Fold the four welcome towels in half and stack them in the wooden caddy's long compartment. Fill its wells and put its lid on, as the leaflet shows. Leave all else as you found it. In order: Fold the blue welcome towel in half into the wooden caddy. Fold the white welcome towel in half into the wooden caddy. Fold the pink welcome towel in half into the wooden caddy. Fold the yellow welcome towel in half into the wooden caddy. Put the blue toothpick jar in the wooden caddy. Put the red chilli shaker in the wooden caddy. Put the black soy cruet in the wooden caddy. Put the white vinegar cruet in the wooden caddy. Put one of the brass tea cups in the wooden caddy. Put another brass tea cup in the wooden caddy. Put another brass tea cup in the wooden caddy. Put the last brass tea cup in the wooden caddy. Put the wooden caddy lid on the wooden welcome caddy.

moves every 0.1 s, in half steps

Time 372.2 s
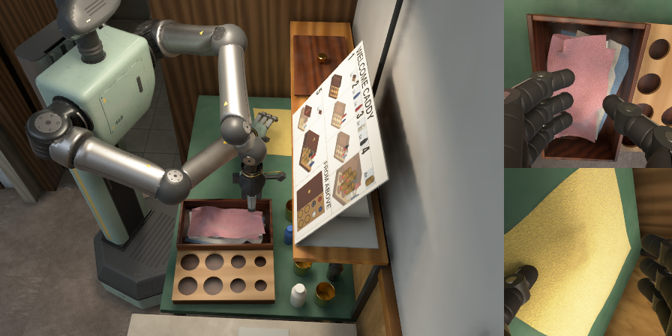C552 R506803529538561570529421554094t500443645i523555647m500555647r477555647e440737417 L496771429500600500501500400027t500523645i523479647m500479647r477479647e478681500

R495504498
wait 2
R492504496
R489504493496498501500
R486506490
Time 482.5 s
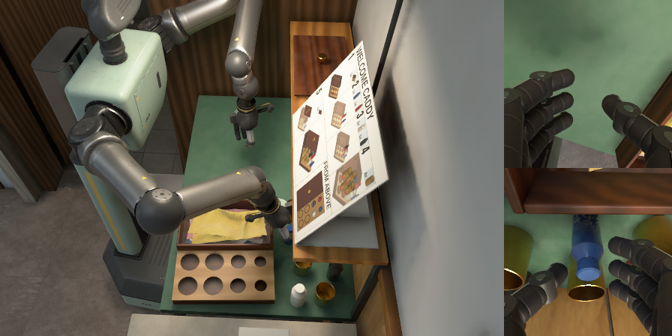C552 R523797420540591505487500599037t500472645i523527646m500527647r477527646e445695371 L491774494500600500532500405026t500522645i523479647m500479647r477479646e493678564

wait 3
Rt500503501m500498501
hold
Rt500504501m500498501
Rt500504501m500496500
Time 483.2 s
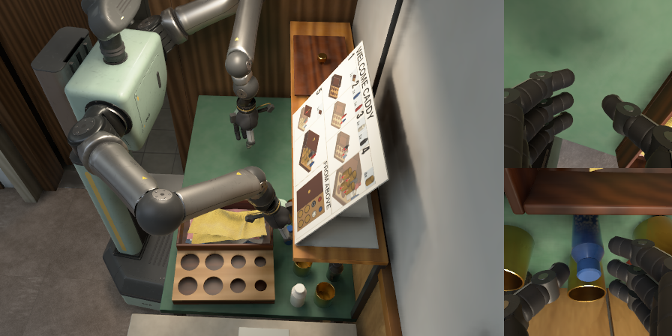C552 R523797420540591505487500599034t500474646i523527646m500525648r477527646e445696371 L491774494500600500532500405026t500522645i523479647m500479647r477479646e493678564

Rt500505500m500496500
Rt500506500m500496500
Rt500506499m500496499
Rt500506499m500496499
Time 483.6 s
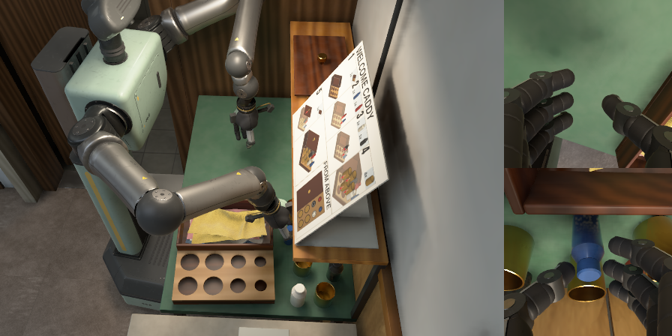C552 R523797420540591505487500599024t500479646i523527646m500521648r477527646e445696371 L491774494500600500532500405026t500522645i523479647m500479647r477479646e493678564

Rt500506499m500496499
Rt500506499m500496500
Rt500505500
hold
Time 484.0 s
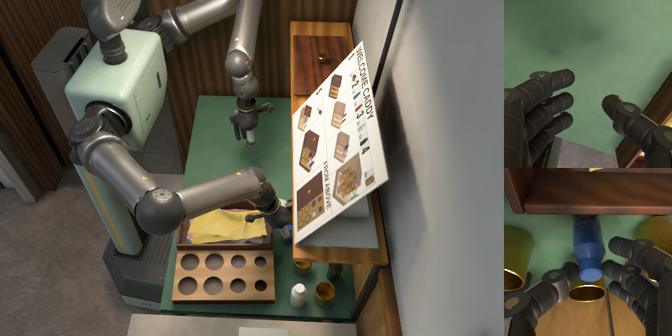C552 R523797420540591505487500599019t500483645i523527646m500520648r477527646e445695371 L491774494500600500532500405026t500522645i523479647m500479647r477479646e493678564

hold
hold
Rm500495499
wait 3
R497492503
R497486503
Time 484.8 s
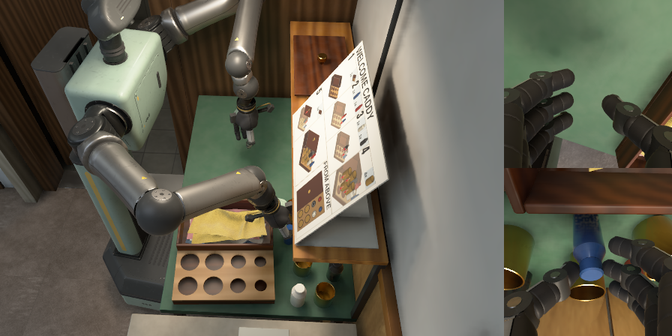C552 R523796420540591505487500599019t500484646i523527646m500520648r477527646e445695370 L491774494500600500532500405026t500522645i523479647m500479647r477479646e493679564

R499476503
R496468501
R496462501500498500500
R496462500
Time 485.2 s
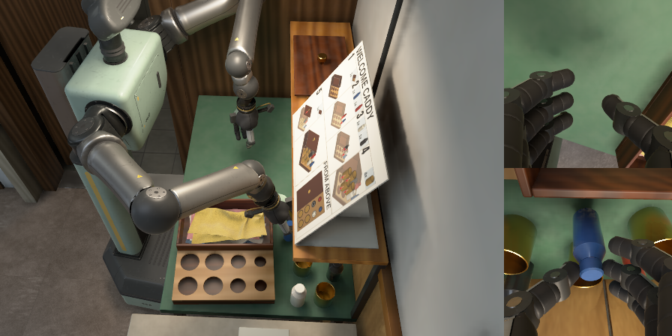C552 R522790420540591506486500599019t500484646i523527646m500520648r477527646e443693370 L491774494500600500532500405026t500522645i523479647m500479647r477479646e493678564

R493462492500496500500
R490464485500496500500
R489464476500496500500
R489466470500496500500
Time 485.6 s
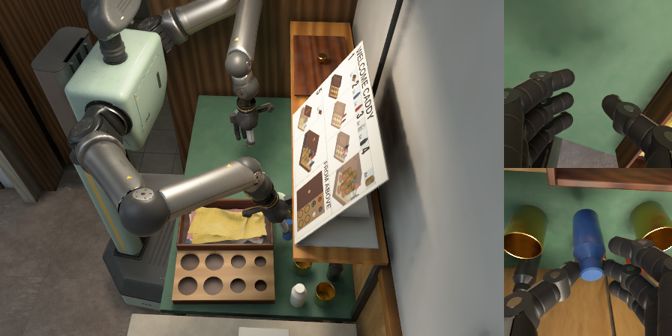C552 R521782416540591507483500599019t500484646i523527646m500520648r477527646e438690367 L491774494500600500532500405026t500522645i523479647m500479647r477479646e493678564

R487472466500494500500
R485478465500494500500e468494482
R485484465500496500500e471496485
R485490467500496500500e476502488
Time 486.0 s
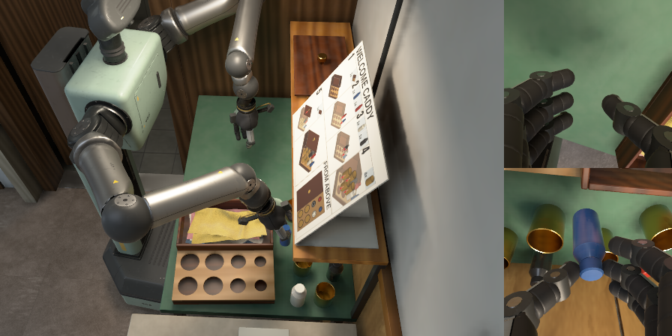C552 R518778408540591509480499598019t500484646i523527646m500520648r477527646e431689363 L491774494500600500532500405026t500522645i523479647m500479647r477479646e493679564

R484496468
R482498468500498500500
R479500467500496500500
R477500466
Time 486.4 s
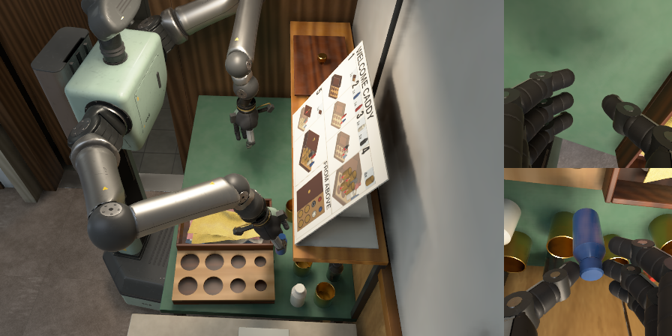C552 R514779400539591510477499597019t500484646i523527646m500520648r477527646e424691359 L491774494500600500532500405026t500522645i523479647m500479647r477479646e493679564

R475500467497496499500e467526480
R475500467
R473502467500498500500
R474500469500496500500
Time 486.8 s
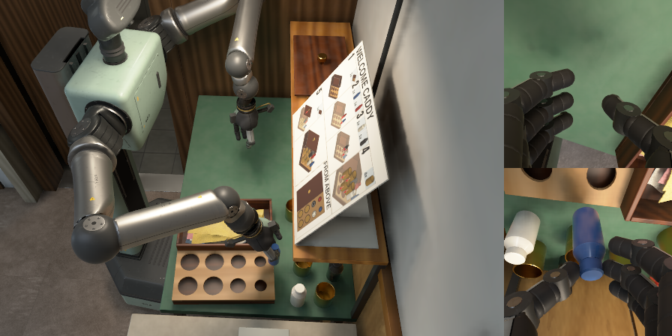C552 R509779392539591511475500597019t500484646i523527646m500520648r477527646e416696355 L491774494500600500532500405026t500522645i523479647m500479647r477479646e493679564

R475502469
R475502467500496500500
R475504469
R476504471500498500500
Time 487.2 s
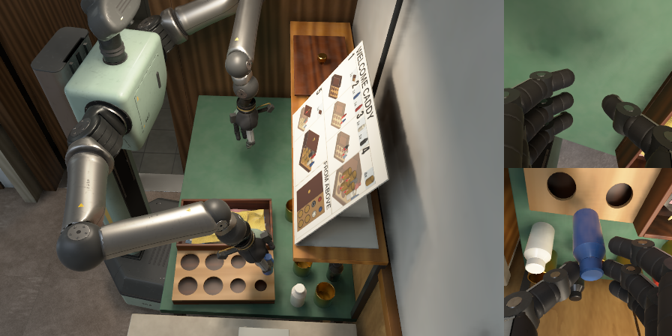C552 R504780385539591512473499596019t500484646i523527646m500520648r477527646e408699352 L491774494500600500532500405026t500522645i523479647m500479647r477479646e493679564

R479506474500496500500
R482508475
R485514478498498501500
R487518482
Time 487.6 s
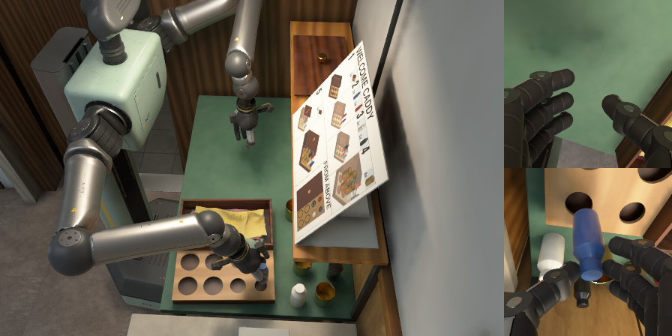C552 R501783379538591512470500595019t500484646i523527646m500520648r477527646e403702351 L491774494500600500532500405026t500522645i523479647m500479647r477479646e493679564

R491516486500498500500
R495510491
R497504497
hold
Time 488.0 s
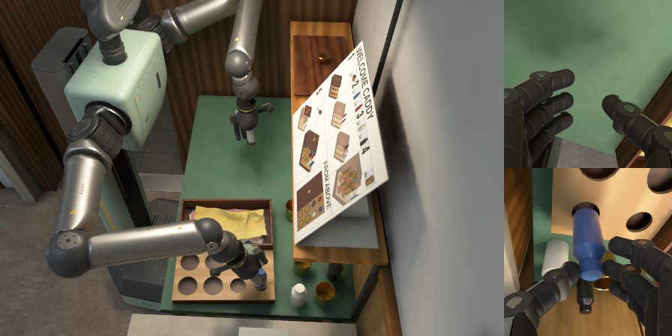C552 R500786377538591513470499595019t500484646i523527646m500520648r477527646e401703351 L491774494500600500532500405026t500522645i523479647m500479647r477479646e493679564

hold
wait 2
R498500501502500499500
R497502499
R497502499504500499500
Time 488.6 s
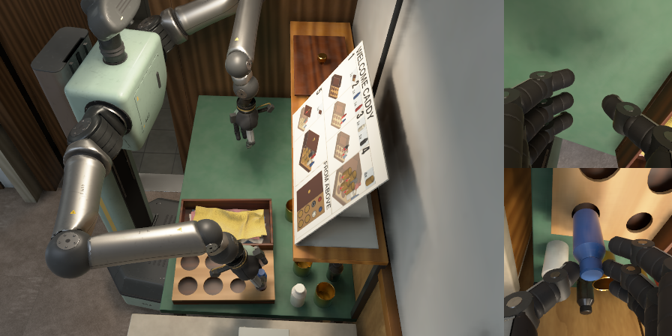C552 R500786377539591514470499595019t500484646i523527646m500520648r477527646e401704350 L491774494500600500532500405026t500522645i523479647m500479647r477479646e493679564

R498502501
R498502501
R498504501
R499506503
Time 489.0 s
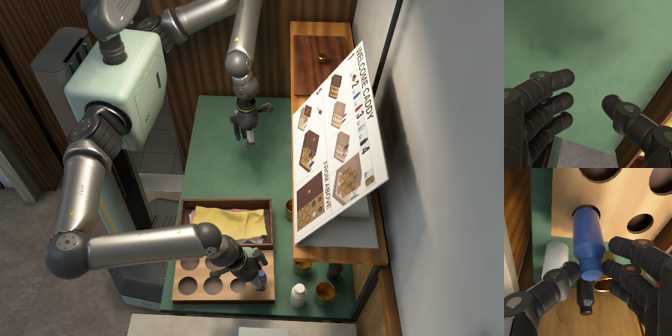C552 R500788377539591515470497595019t500484646i523527646m500520648r477527646e400704350 L491774494500600500532500405026t500522645i523479647m500479647r477479646e493679564

R497506503
R496506501
R498508501
R499508503
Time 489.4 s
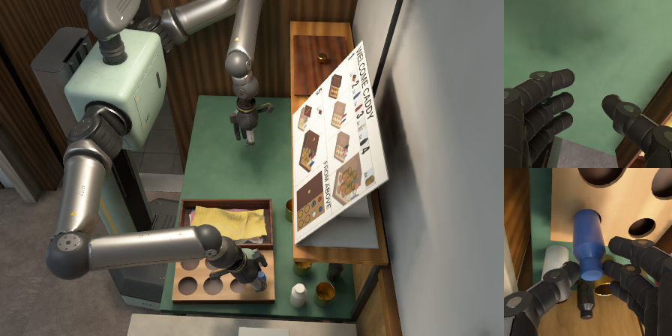C552 R500790377539591515470497595019t500484646i523527646m500520648r477527646e401705350 L491774494500600500532500405026t500522645i523479647m500479647r477479646e493679564

R499506503
R499506503
R499508503
R499508503
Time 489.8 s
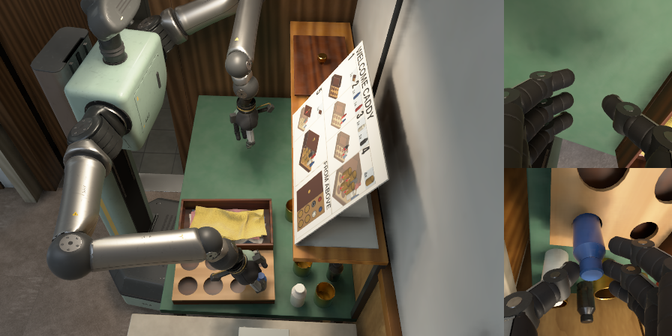C552 R500792377539591515470497595019t500484646i523527646m500520648r477527646e401705350 L491774494500600500532500405026t500522645i523479647m500479647r477479646e493679564

R498506501500500500500
R496506501
R497508503
R499508503
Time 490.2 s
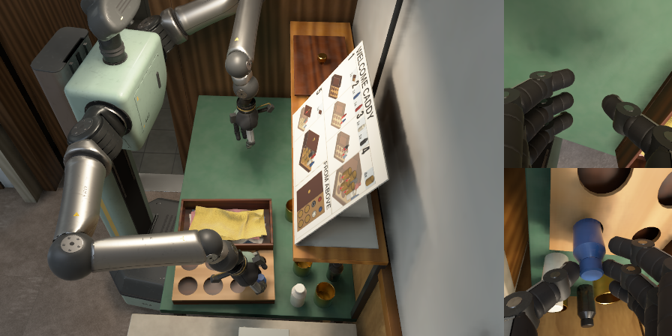C552 R500794377539591515470497595019t500484646i523527646m500520648r477527646e401706350 L491774494500600500532500405026t500522645i523479647m500479647r477479646e493679564

R499504503
R497496503
hold
hold
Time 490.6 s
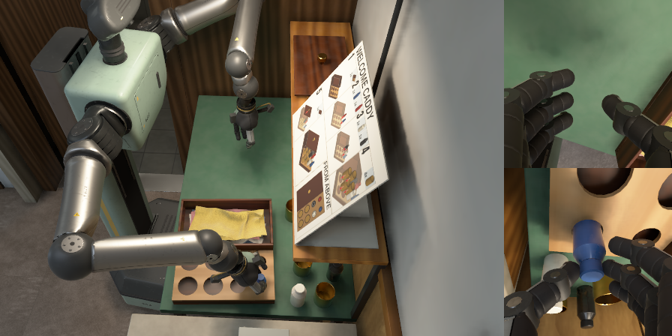C552 R500794377539591515470497595019t500484646i523527646m500520648r477527646e401706350 L491774494500600500532500405026t500522645i523479647m500479647r477479646e493679564

hold
hold
hold
Rt500502499m500497499
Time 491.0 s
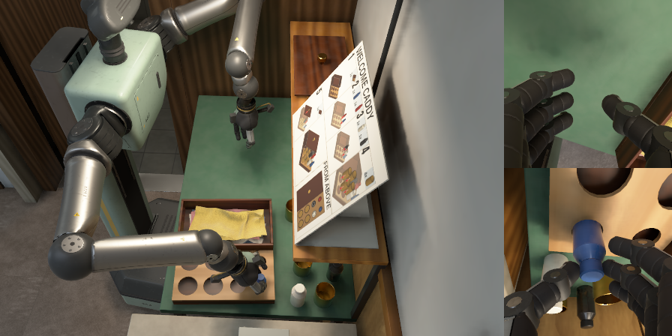C552 R500794377539591515470497595019t500484646i523527646m500520648r477527646e401706350 L491774494500600500532500405026t500522645i523479647m500479647r477479646e493679564

Rt500501500m500499500
Rt500499500m500501500
Ri500501500r500501500
Rt500498500i500502500m500501500r500502500
Ri500503500m500501500r500503500
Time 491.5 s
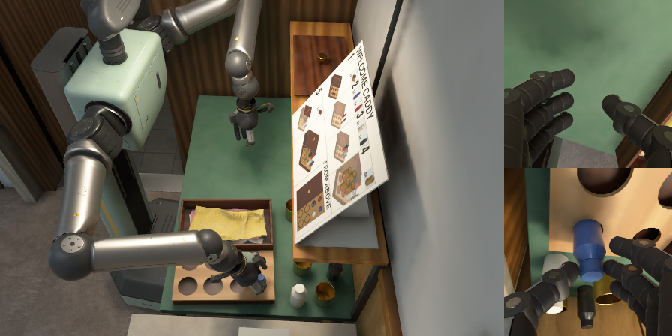C552 R500794377539591515470497595022t500482646i523528646m500522648r477528647e401706350 L491774494500600500532500405026t500522645i523479647m500479647r477479646e493679564

Rt500496500i500505500m500504500r500505500
Rt500491499i500508500m500507499r500508500
Rt500486499i500510500m500509499r500510500
Rt500486499i500509500m500508499r500509500
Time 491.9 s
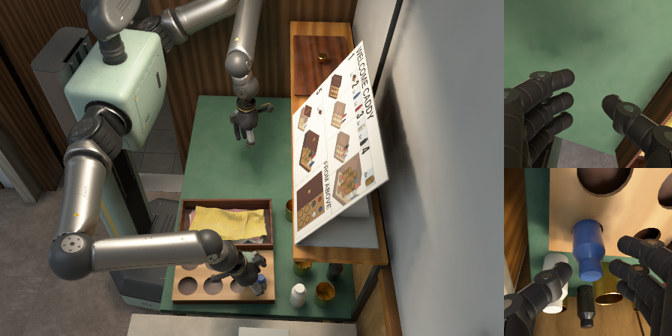C552 R500794377539591515470497595037t500474646i523536647m500529648r477536647e401706350 L491774494500600500532500405026t500522645i523479647m500479647r477479646e493679564

Rt500490499m500505499r500505500
Rt500495499i500502500
Ri500499500r500499500
Ri500498500r500498500
R498494501i500497500r500497500
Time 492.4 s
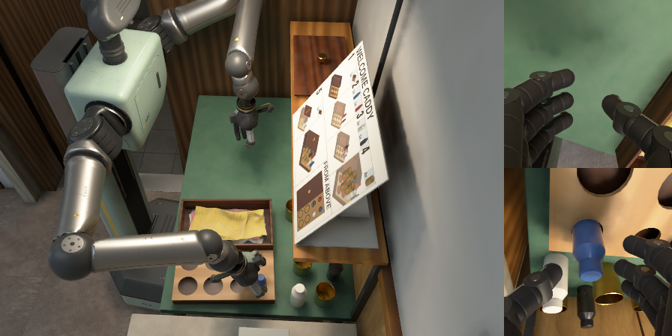C552 R500794377539591515470497595048t500467645i523539646m500532647r477539647e401706350 L491774494500600500532500405026t500522645i523479647m500479647r477479646e493679564

R494484500i500497500r500497500
R491474499i500497500r500497500
R487464499i500497500r500497500
R487460500i500496500r500497500
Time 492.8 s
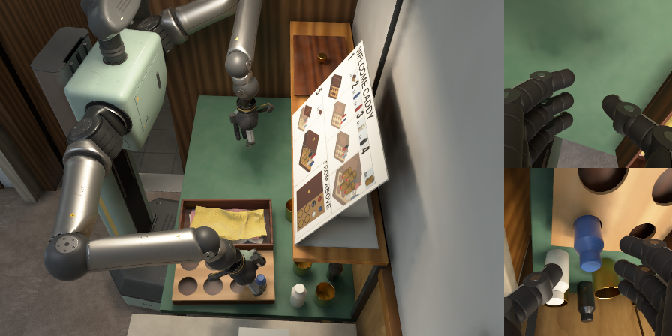C552 R498789376539591515470497595048t500467645i523536647m500532647r477536647e399706350 L491774494500600500532500405026t500522645i523479647m500479647r477479646e493679564

R496466506501500497500r500496500
R503476514500502496500i500496500
R509480524500502494500
R516482537502502493500
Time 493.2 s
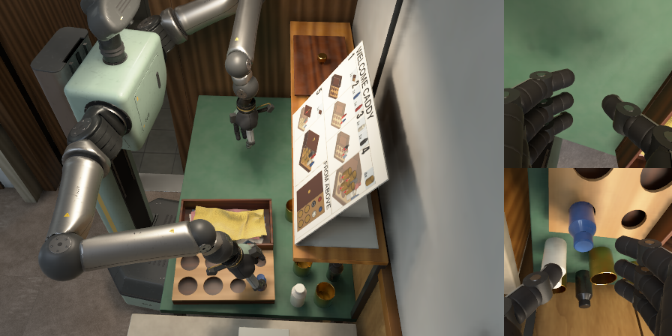C552 R499784379542590515471498596048t500467645i523532647m500532647r477532647e397706350 L491774494500600500532500405026t500522645i523479647m500479647r477479646e493679564

R520486548502502493500
R525486555501502491500
R528486562499502492500
R530490563500502494500e546478508
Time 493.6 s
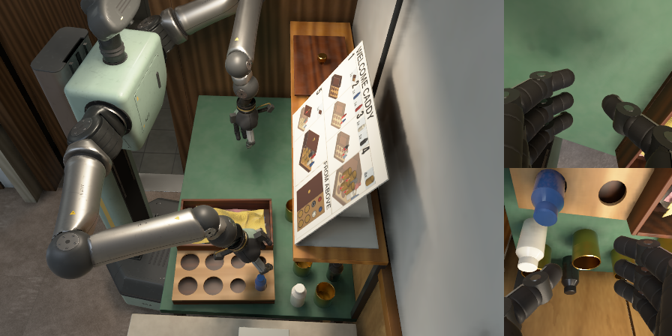C552 R504781390547587515472499596048t500467645i523532647m500532647r477532647e402704351 L491774494500600500532500405026t500522645i523479647m500479647r477479646e493679564

R534490568502502493500
R534492568501502491500
R533494565501502491500
R531494561502502493500
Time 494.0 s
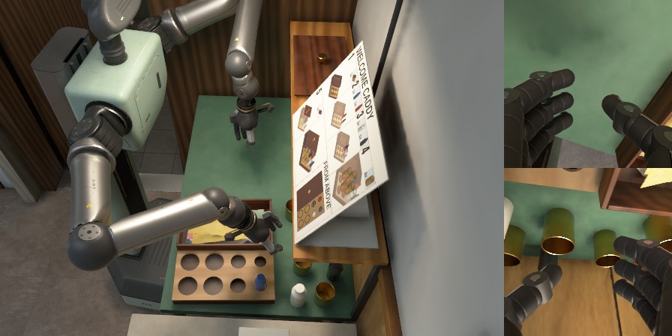C552 R512780404552584515474500596048t500467645i523532647m500532647r477532647e413700353 L491774494500600500532500405026t500522645i523479647m500479647r477479646e493679564

R531496559502502493500
R529500553502502493500
R530500551502502493500e548490518
R530502546500502494500
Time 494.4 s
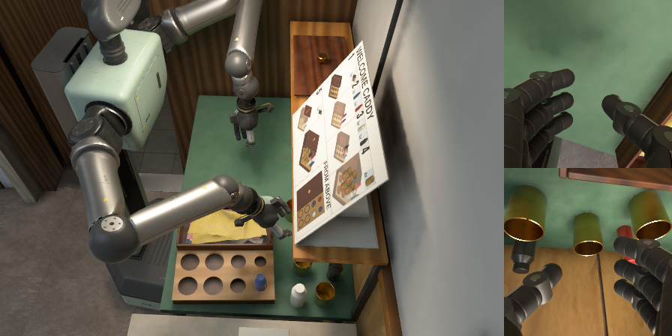C552 R519780415556581515475500597048t500467645i523532647m500532647r477532647e424699357 L491774494500600500532500405026t500522645i523479647m500479647r477479646e493678563

R530504546500502494500
R532508546502502493500
R534510545
R533514543502500495500
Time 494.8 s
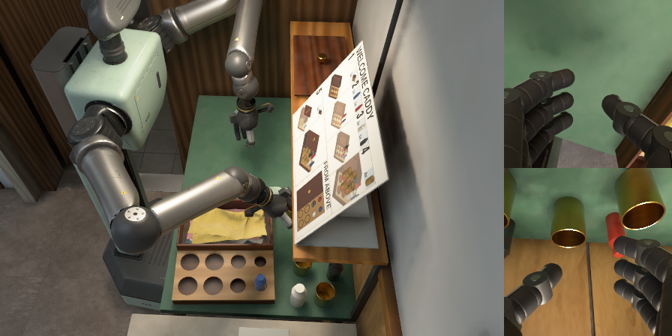C552 R526782425560579515476500597048t500467645i523532647m500532647r477532647e435699362 L491774494500600500532500405026t500522645i523479647m500479647r477479646e494678563

R535514542502502493500e547506529
R535518542500502494500
R534518540500500494500
R534520539502500495500
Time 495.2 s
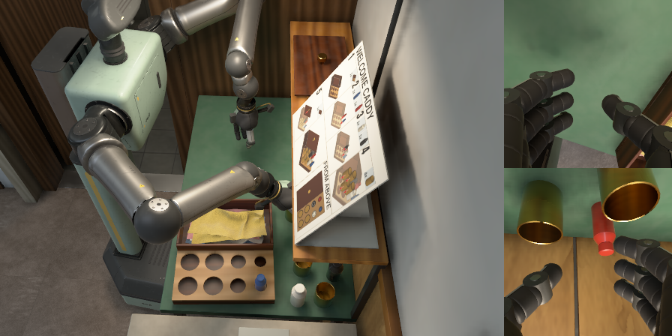C552 R534786434563576515477500597048t500467645i523532647m500532647r477532647e445701369 L491774494500600500532500405026t500522645i523479647m500479647r477479646e493679564

R532518535502502495500
R526516529500502496500
R519510523500500496500
R510506515
